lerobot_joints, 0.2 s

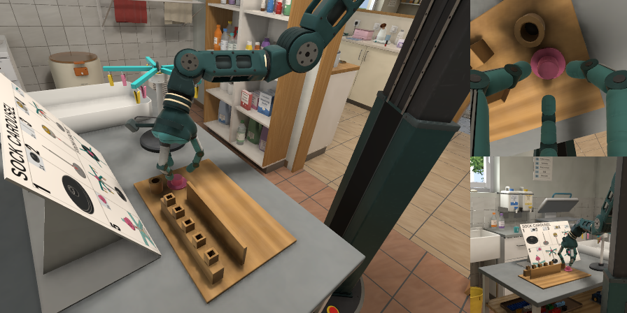R joints -18 25 62 35 -67 115, 519 199 61, 1 0 -100, -27 -96 0, 46, tips 0 -31 152, 27 16 152, -27 16 152. Torso joints 838. Base. Camera 378 701 449, -1 -83 -56, -99 -5 9
{"j1.pos": -17.5, "j2.pos": 25.3, "j3.pos": 62.0, "j4.pos": 35.5, "j5.pos": -66.9, "j6.pos": 114.6, "grip.pos": 31, "thumb_x.pos": 0.0, "thumb_y.pos": -31.4, "thumb_z.pos": 152.3, "index_x.pos": 27.3, "index_y.pos": 15.8, "index_z.pos": 152.4, "middle_x.pos": -27.2, "middle_y.pos": 15.7, "middle_z.pos": 152.3, "t1.pos": 838.3, "forward.pos": 0.0, "left.pos": 0.0, "turn_left.pos": 0.0}

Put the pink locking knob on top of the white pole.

{"j1.pos": -17.6, "j2.pos": 26.6, "j3.pos": 57.9, "j4.pos": 36.2, "j5.pos": -65.0, "j6.pos": 113.2, "grip.pos": 28, "thumb_x.pos": 0.0, "thumb_y.pos": -29.4, "thumb_z.pos": 152.3, "index_x.pos": 24.3, "index_y.pos": 14.8, "index_z.pos": 151.4, "middle_x.pos": -25.2, "middle_y.pos": 14.7, "middle_z.pos": 151.3, "t1.pos": 838.3, "forward.pos": -0.2, "left.pos": 0.0, "turn_left.pos": 0.0}
